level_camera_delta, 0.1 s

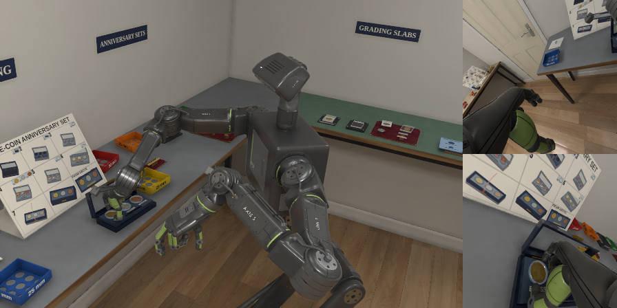R -352 918 1313, -1 100 0, -60 -1 80, 31, tips 16 15 108, 16 77 108, 6 45 63, -10 43 56, -22 42 51. L -83 742 935, 1 100 0, 97 -1 23, 77, tips 15 -1 125, 24 -93 125, 6 -93 125, -10 -40 66, -22 -39 60. Base. Camera 944, 3 45 89, 100 -6 0

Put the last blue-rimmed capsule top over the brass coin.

R500498499500500500501t500501500i500501500m500500501r500500501l500500500 L500500500500500500499t500500500i500501500m500500500r500500500l500500500 B500500500
